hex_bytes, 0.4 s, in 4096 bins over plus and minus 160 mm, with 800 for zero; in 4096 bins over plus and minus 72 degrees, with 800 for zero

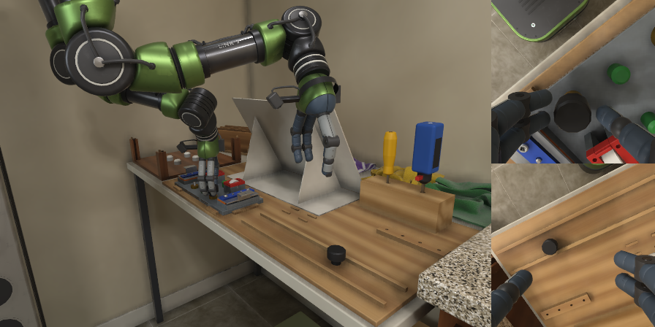R 119 168 586, 0 100 0, -25 0 97, 77, tips 0 -48 146, 12 46 147, -12 47 147. L -108 309 862, 0 100 0, 14 0 99, 42, tips 0 30 146, 12 -28 146, -12 -29 147. Base. Camera 366, -1 28 96, 100 5 0

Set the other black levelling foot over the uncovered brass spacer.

8008008008008008008CA8008328008007CC7FF8007CB7FF800800800800800800A63800800800800800800800800800800800800
